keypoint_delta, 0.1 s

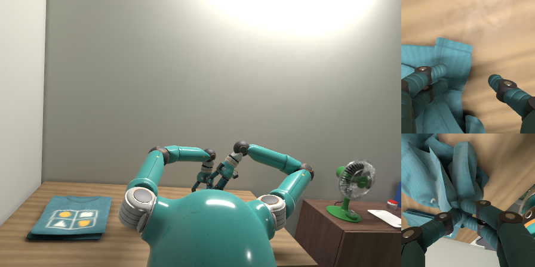R 107 451 1079, -48 87 -11, 49 16 -86, 0, tips 0 -15 144, 12 -1 145, -12 0 145. L 91 574 1259, 0 100 -1, 99 0 -14, 50, tips 0 34 145, 12 -33 147, -12 -33 146. Base. Camera 669, 3 18 98, 99 -14 0

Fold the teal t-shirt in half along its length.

R502500499499498501498498501t500519491i500486492m500487493 L505510494497500500507500503t500500500i500500500m500500500 B500500500
